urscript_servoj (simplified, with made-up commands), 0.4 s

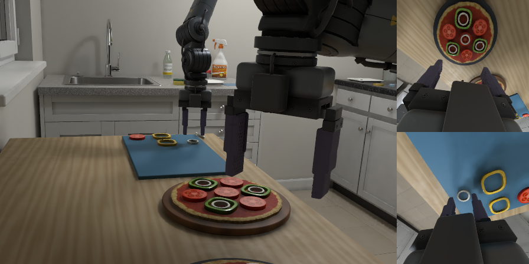R joints 62 79 -124 108 -31 -20 34, 221 -450 911, 0 0 -100, 96 -26 -1, 41. L joints -13 16 -11 123 38 -111 18, 333 279 1034, 0 0 -100, 64 -77 0, 94. Torso joints 724. Base. Camera 543 667 1180, -28 -93 -23, -96 28 4
right: servoj([1.0850, 1.3858, -2.1560, 1.8817, -0.5461, -0.3523, 0.5926])
right: rq_move(143)
left: servoj([-0.2238, 0.2833, -0.1920, 2.1513, 0.6666, -1.9429, 0.3134])
left: rq_move(0)
set_torso([0.724])
set_base([0.000, 0.000, 0.0000])

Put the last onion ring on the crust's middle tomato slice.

right: servoj([1.0539, 1.3524, -2.1612, 1.8462, -0.5026, -0.3544, 0.5910])
set_base([0.000, 0.000, 0.0001])
